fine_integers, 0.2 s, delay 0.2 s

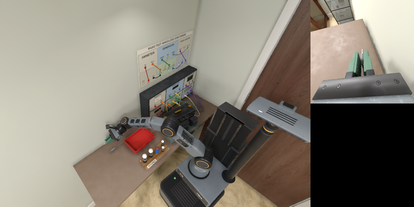R 509 -501 95, 85 -6 -52, -3 -100 7, 10. Base. Camera 615 190 1039, -45 -58 -68, -80 60 1
50909,-50121,9477,26683,145,15024,1038,0,0,0

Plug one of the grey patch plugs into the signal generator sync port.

51490,-49931,20989,24764,-891,16391,0,-2,0,-3
